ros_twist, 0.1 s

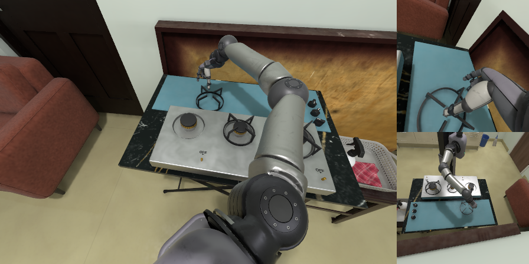R 551 -451 832, -11 23 -97, 99 -9 -14, 51, tips 12 -4 105, 12 83 105, 5 37 62, -8 34 55. Base. Head -40 55. Camera 106 -49 1294, 44 -37 -82, -64 -77 0

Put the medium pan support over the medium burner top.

twist: {linear: {x: 0.039, y: -0.054, z: -0.037}, angular: {x: -0.07, y: 0.02, z: 0.03}}
gripper: {position: 0.051}
thumb: {thumb_x: 0.000, thumb_y: 0.000, thumb_z: 0.000}
index: {index_x: 0.000, index_y: 0.000, index_z: 0.000}
middle: {middle_x: 0.000, middle_y: 0.000, middle_z: 0.000}
ring: {ring_x: 0.000, ring_y: 0.000, ring_z: 0.000}
cmd_vel: {linear: {x: 0.000, y: 0.000}, angular: {z: 0.00}}
head: {pan: 0.00, tilt: 0.00}
